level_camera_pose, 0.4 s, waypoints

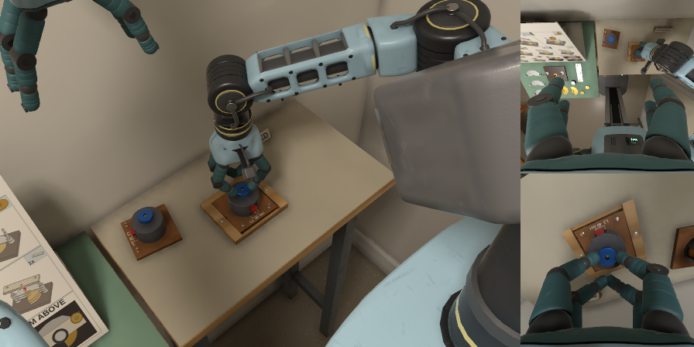R -63 700 545, 0 100 0, -95 0 -31, 18, tips 18 -17 130, 19 17 131, -19 5 126, -19 -5 126. L -193 319 408, 0 100 0, 78 0 62, 112, tips 19 66 131, 19 -66 131, -19 -66 131, -19 66 131. Base. Camera 765, -3 78 62, 100 4 0
R484675386500600500405500469018t500500500i500500500m500500500r500500500 L452580352500600500578500562112t500500500i500500500m500500500r500500500 B500500500

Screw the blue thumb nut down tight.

R484675386500600500409500460025t500496500i500505500m500504500r500496500
